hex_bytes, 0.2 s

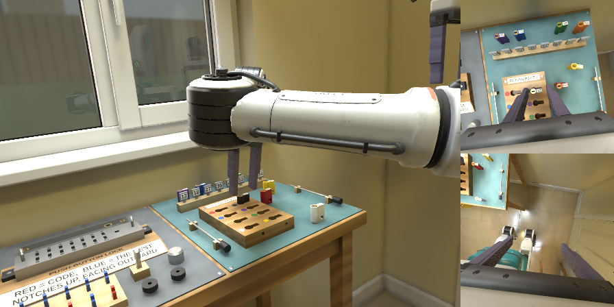R 509 29 740, 0 100 0, 84 0 55, 128. L 11 252 734, -11 98 18, 84 0 55, 48. Base. Camera 1174, -2 22 98, 100 9 0

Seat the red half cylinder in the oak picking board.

80080080080080080000081F9447AA80C8037AEA0B800800800
